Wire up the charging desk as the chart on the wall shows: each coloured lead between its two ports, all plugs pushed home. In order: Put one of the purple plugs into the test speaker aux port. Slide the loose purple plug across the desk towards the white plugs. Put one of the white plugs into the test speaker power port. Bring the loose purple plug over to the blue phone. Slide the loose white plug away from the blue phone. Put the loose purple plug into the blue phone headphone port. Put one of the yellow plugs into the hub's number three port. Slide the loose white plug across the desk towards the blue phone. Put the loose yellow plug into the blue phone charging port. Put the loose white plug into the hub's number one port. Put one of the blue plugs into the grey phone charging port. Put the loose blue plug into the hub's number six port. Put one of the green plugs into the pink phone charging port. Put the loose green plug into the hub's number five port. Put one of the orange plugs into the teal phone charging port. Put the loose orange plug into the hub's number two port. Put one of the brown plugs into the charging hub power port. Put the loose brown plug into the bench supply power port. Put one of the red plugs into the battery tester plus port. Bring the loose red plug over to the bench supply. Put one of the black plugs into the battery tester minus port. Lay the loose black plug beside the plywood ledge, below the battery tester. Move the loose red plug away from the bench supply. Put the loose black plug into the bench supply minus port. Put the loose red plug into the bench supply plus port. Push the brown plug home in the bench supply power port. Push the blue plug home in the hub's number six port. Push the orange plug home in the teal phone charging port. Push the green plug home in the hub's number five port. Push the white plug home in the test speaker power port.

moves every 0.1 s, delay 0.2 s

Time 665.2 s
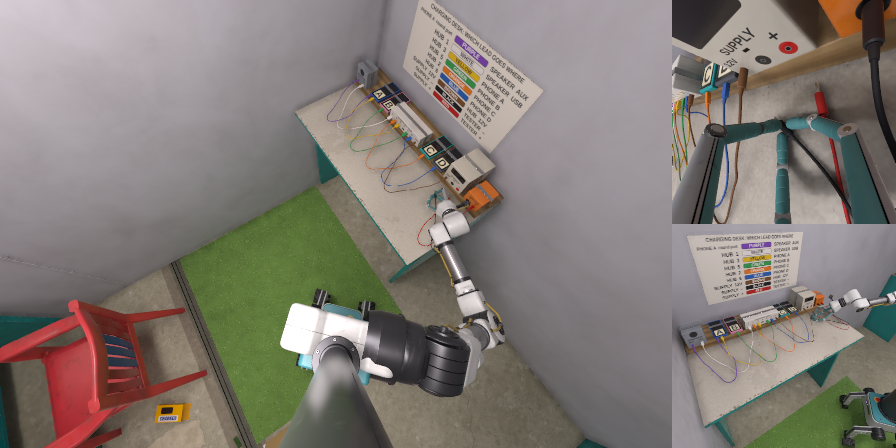C569 R604786396505565576496576435008t500491699i510503699m490503699e600729251

R498499499t500503499i495500499m506500499
R499496499
R499491499i494499498
R499485500m505498498
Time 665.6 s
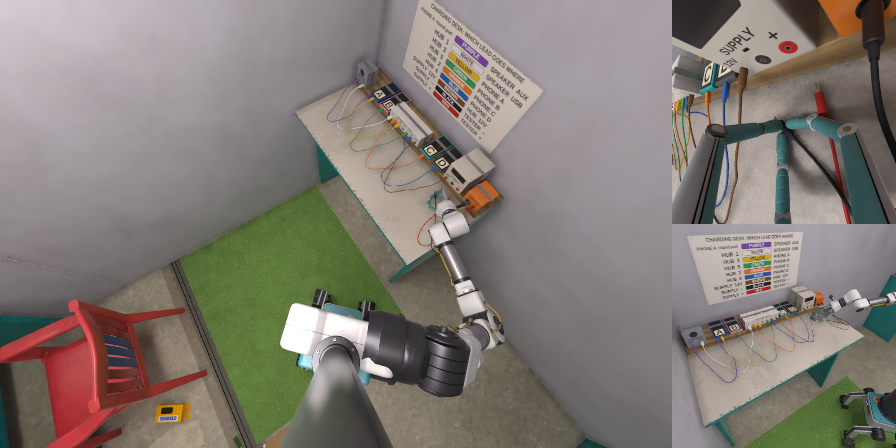C569 R604785396505565576496576435007t500492699i511503699m490503699e600729251

R498481500m505499498
R498485500
R499491499
hold
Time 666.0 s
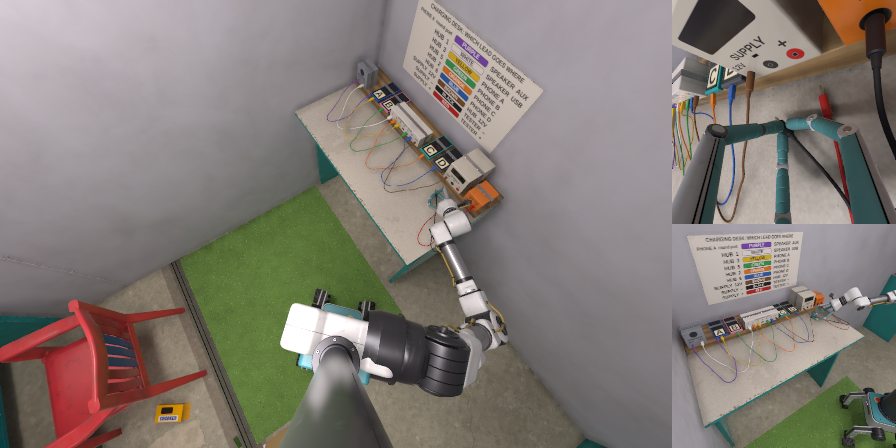C569 R604781396505565576496576435006t500493698i510504699m490504699e602727251

hold
hold
R499490500
R499478500
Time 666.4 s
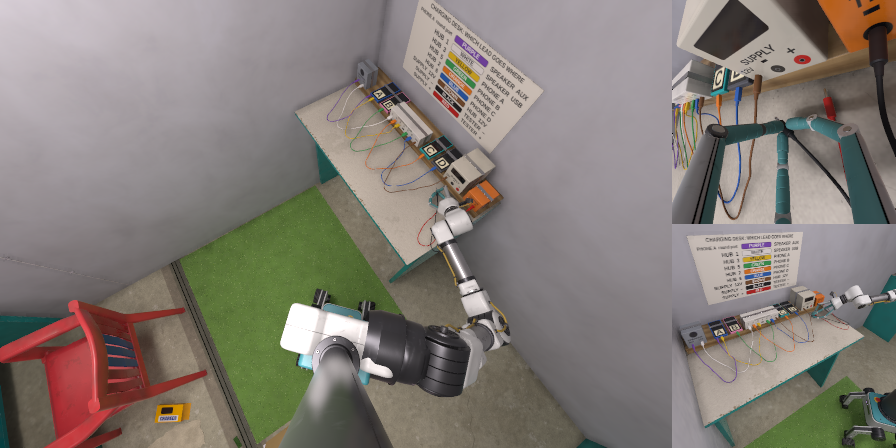C569 R604779396505565576496576435006t500493698i510504699m490504699e602727250

R499461500e516484499
R498450499498501500500e519480501
R499441499496503501500e520476507
R501438498493505501500e521473513
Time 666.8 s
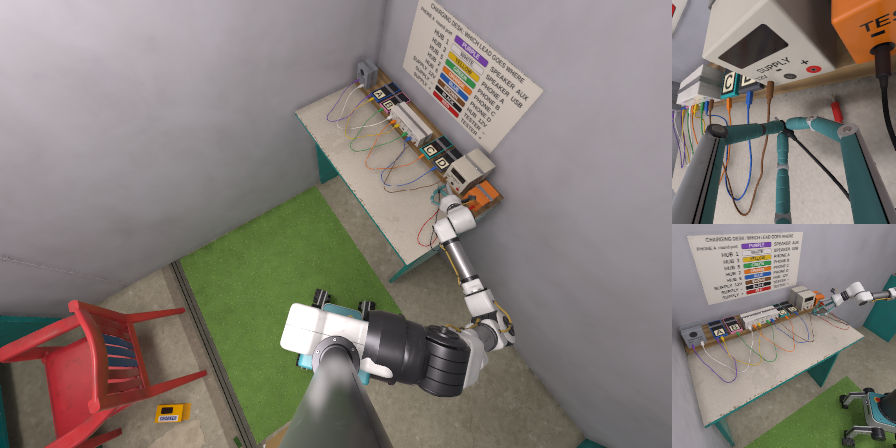C569 R604769396505565576496576435006t500493698i510504699m490504699e606724251

R511441492492506501500e524470510
R522448486491507501500e525467505
R536458484491507502500e525466502
R545469488491507502500e521468504
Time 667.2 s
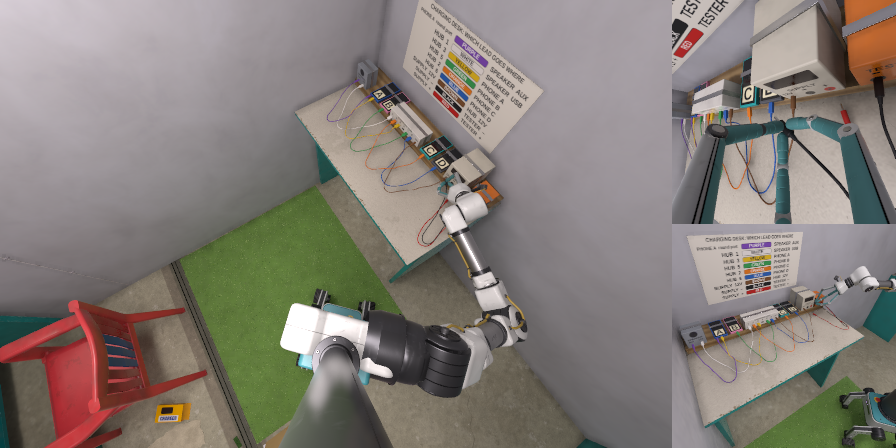C569 R607750394509571570491571430006t500493698i510504699m490504699e612715255

R548484501491506502500e513476514
R544497511492506501500
R530503513494504501500
hold
